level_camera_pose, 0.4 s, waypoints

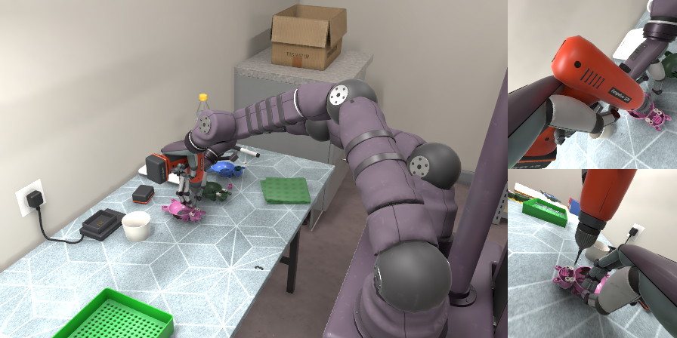R -183 793 1160, -11 91 -39, -74 -34 -58, 0, tips 16 35 139, 24 48 140, 7 49 141, -9 36 58, -23 35 52. L -206 649 1058, -23 97 -9, 73 11 -67, 0, tips 57 -44 129, 18 -23 101, 5 -25 73, -8 -21 68, -19 -20 78. Camera 1505, 1 50 87, 100 -2 0
R454698540489591461426466442000t500500500i500500500m500500500r500500500l500500500 L449662514477597491573511433000t500500500i500500500m500500500r500500500l500500500

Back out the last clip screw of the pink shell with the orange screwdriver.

R454700540489592461426467442000t502524491i497490496m498486492 L449666516477597492573511433000t516491489m499496496r499497496l501501493
